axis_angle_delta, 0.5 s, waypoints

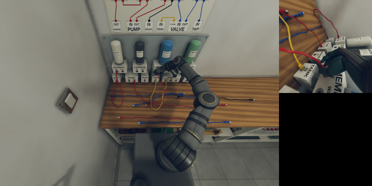R 645 -4 1001, 48 0 -88, 1 100 0, 14, tips 12 26 105, 22 53 106, 6 53 105. Base. Head 0 52. Camera 15 158 1536, 61 0 -79, 0 -100 0

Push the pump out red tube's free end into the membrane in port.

position: -1.6 0.0 -0.4; rotation: -0.01 -0.98 0.20 3.1; gripper: 2.2; thumb: 0.1 -0.4 -0.1; index: -0.1 0.3 0.0; middle: 0.0 0.4 0.0
base: 0.0 0.0 0.0
